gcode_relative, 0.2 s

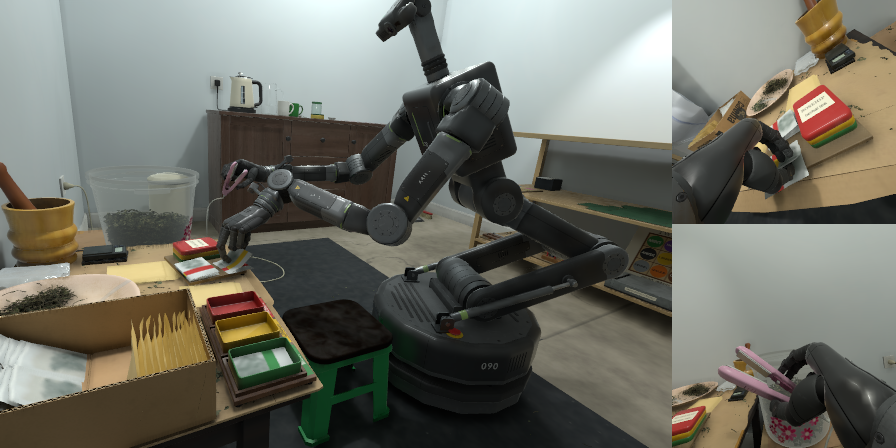R 752 -178 161, 44 80 -42, 78 -11 61, 36, tips 14 20 124, 23 72 125, 6 70 125, -10 41 61, -22 40 55. L 691 171 31, 15 13 -98, -73 -65 -20, 10, tips 15 -36 123, 23 -60 126, 7 -61 125, -10 -41 65, -22 -39 59. Base. Camera 538 1031 379, -11 -95 -28, -99 9 8

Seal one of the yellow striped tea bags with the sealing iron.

T1 G91 G1 X0.0 Y0.0 Z0.0 A0.0 B0.0 C0.0 S20.8
T2 G91 G1 X0.0 Y0.0 Z0.0 A0.0 B0.0 C0.0 S11.5
